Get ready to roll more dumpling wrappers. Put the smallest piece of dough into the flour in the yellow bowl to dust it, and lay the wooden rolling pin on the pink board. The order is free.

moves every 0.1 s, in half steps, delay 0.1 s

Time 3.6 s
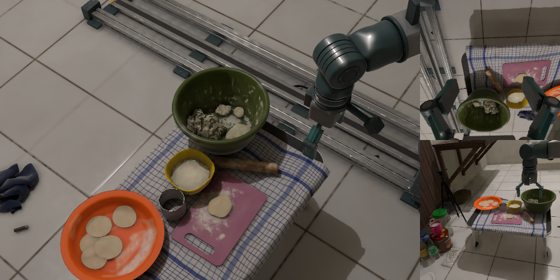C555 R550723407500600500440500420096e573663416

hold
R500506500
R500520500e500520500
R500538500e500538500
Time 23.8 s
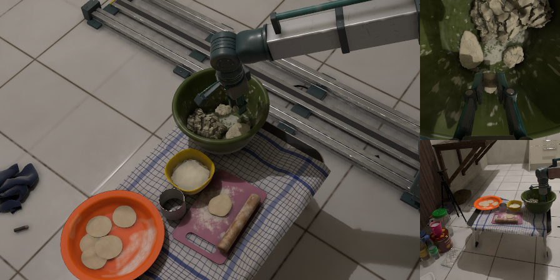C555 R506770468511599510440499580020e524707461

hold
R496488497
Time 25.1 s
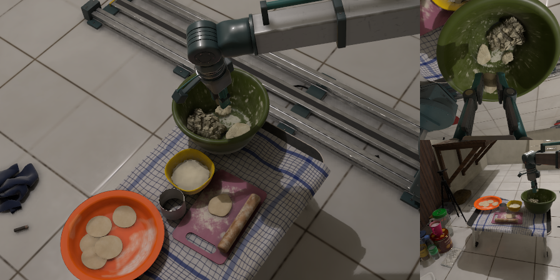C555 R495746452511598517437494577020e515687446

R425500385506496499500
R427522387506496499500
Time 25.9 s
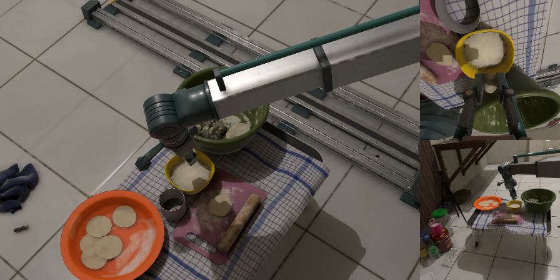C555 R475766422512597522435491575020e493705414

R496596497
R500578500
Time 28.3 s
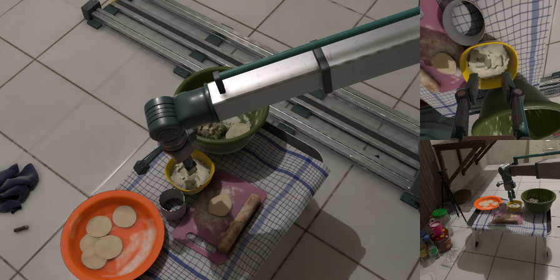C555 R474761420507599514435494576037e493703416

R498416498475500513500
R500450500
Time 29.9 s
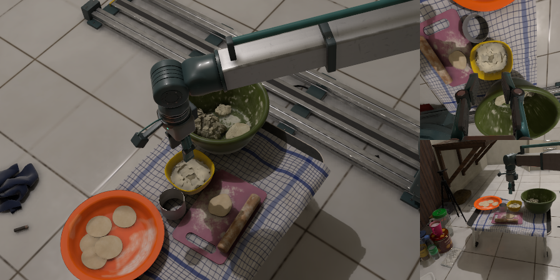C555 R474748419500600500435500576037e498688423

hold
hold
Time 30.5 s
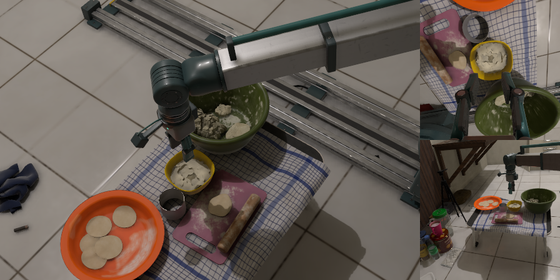C555 R474748419500600500435500576037e498688423

hold
hold
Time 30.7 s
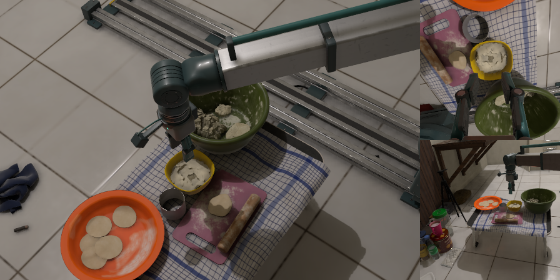C555 R474748419500600500435500576037e498688423

hold
hold
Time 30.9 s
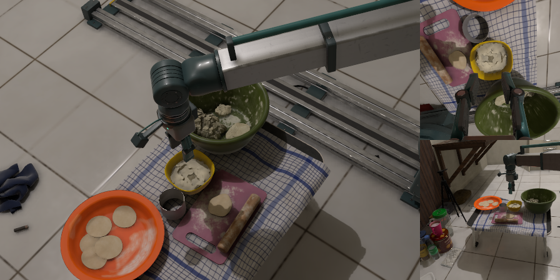C555 R474748419500600500435500576037e498688423

hold
hold
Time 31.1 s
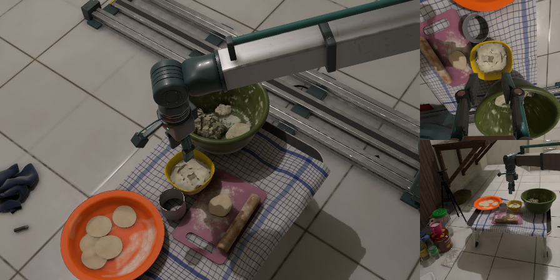C555 R474748419500600500435500576037e498688423

hold
hold
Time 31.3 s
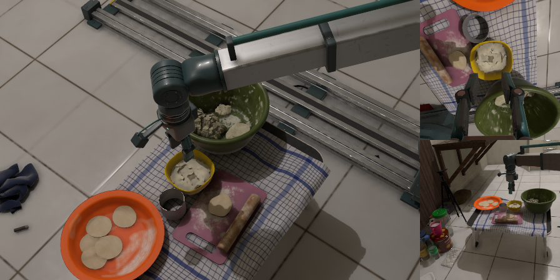C555 R474748419500600500435500576037e498688423

hold
hold
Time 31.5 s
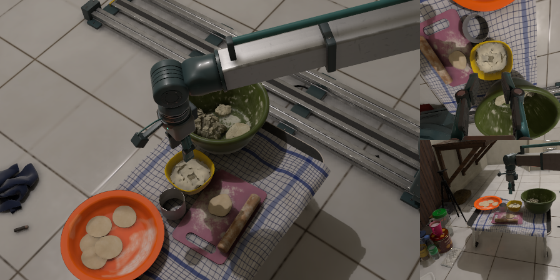C555 R474748419500600500435500576037e498688423

hold
hold
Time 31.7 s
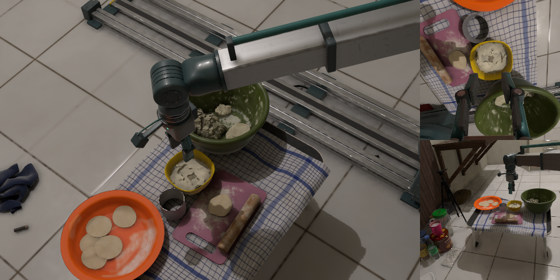C555 R474748419500600500435500576037e498688423

hold
hold
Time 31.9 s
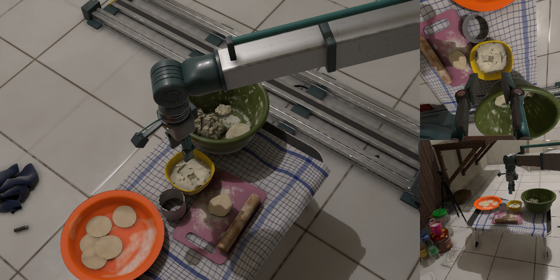C555 R474748419500600500435500576037e498688423

hold
hold
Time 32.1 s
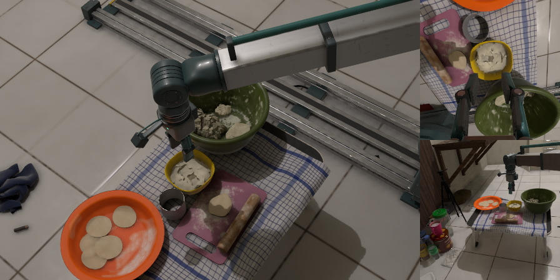C555 R474748419500600500435500576037e498688423

hold
hold
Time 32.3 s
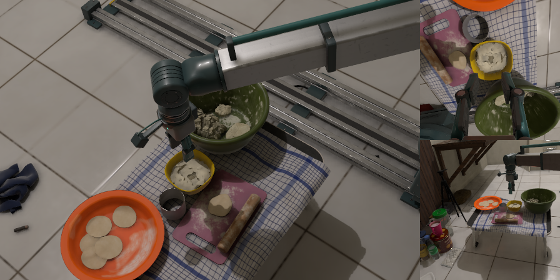C555 R474748419500600500435500576037e498688423

hold
hold
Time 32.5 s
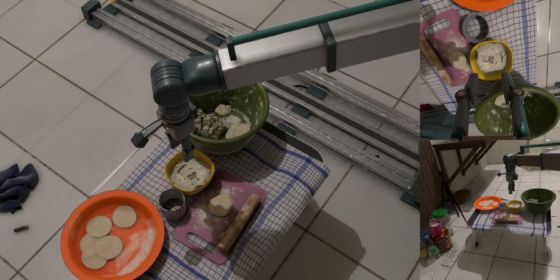C555 R474748419500600500435500576037e498688423

hold
hold
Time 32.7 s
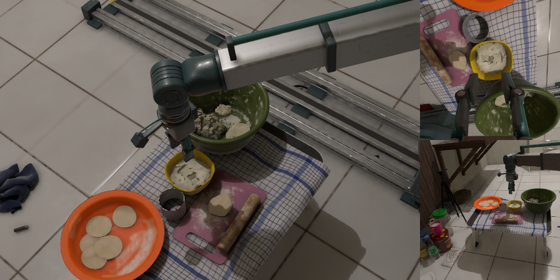C555 R474748419500600500435500576037e498688423

hold
R500500500500500500540
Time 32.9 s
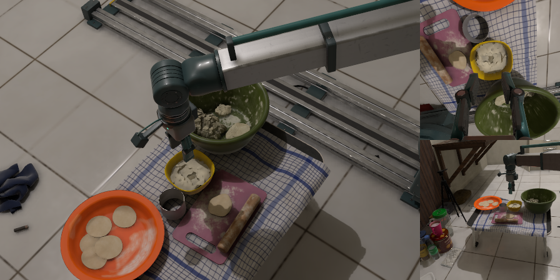C555 R474748419500600500435500576037e498688423

R500500500500500500540
R500500500500500500540
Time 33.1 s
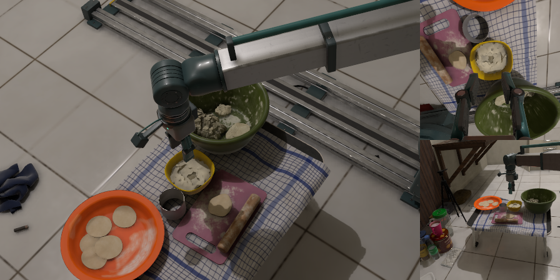C555 R474748419500600500435500576044e498688423

R500500500500500500540
R500500500500500500540
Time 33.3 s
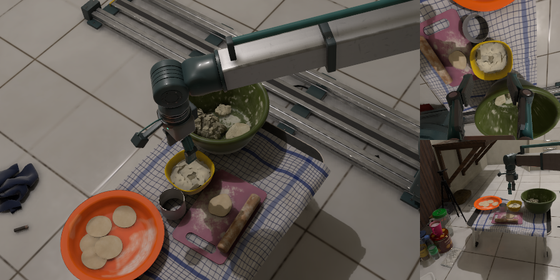C555 R474748419500600500435500576062e498688423

R500500500500500500528
hold
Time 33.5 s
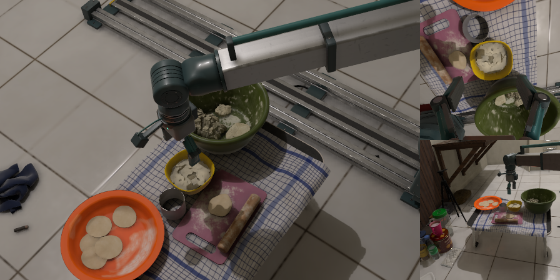C555 R474748419500600500435500576095e498688423

hold
hold
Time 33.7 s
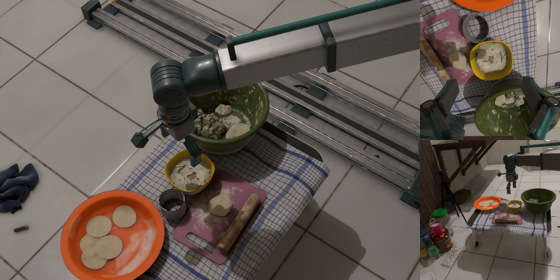C555 R474748419500600500435500576096e498688423

hold
hold
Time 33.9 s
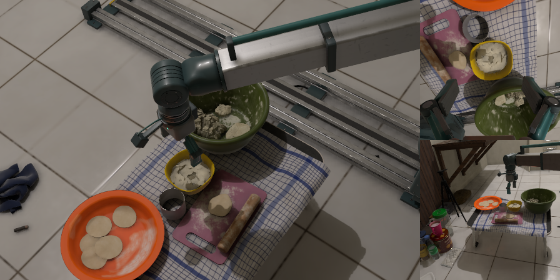C555 R474748419500600500435500576096e498688423

hold
hold
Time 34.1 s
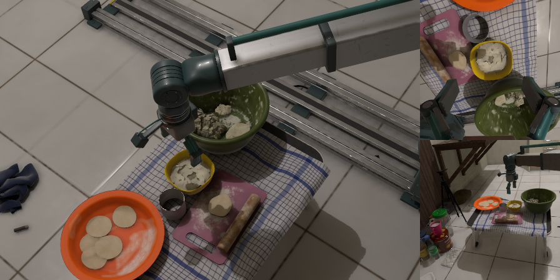C555 R474748419500600500435500576096e498688423

hold
hold
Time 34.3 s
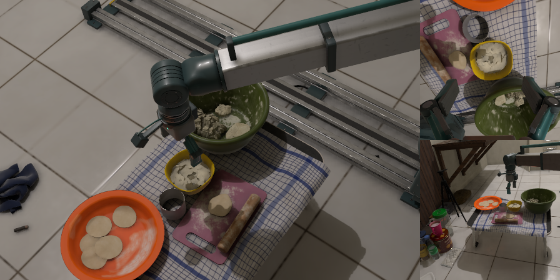C555 R474748419500600500435500576096e498688423

hold
hold
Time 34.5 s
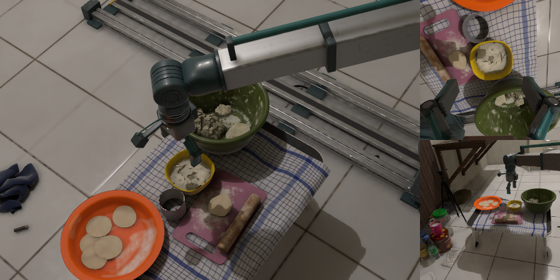C555 R474748419500600500435500576096e498688423

hold
hold
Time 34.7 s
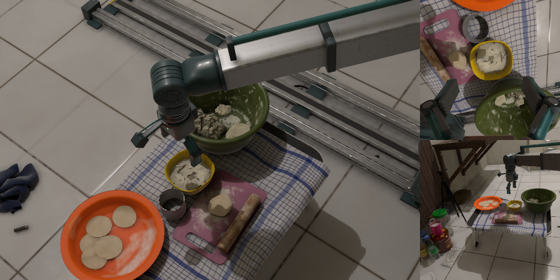C555 R474748419500600500435500576096e498688423

hold
hold
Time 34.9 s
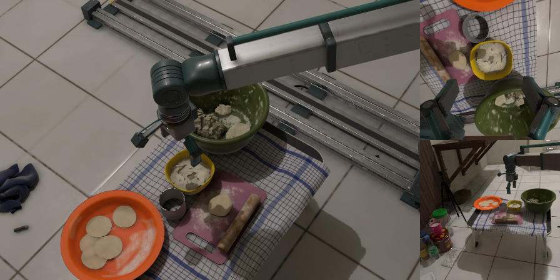C555 R474748419500600500435500576096e498688423

hold
hold
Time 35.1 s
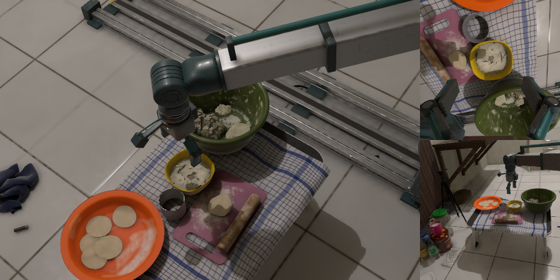C555 R474748419500600500435500576096e498688423

done
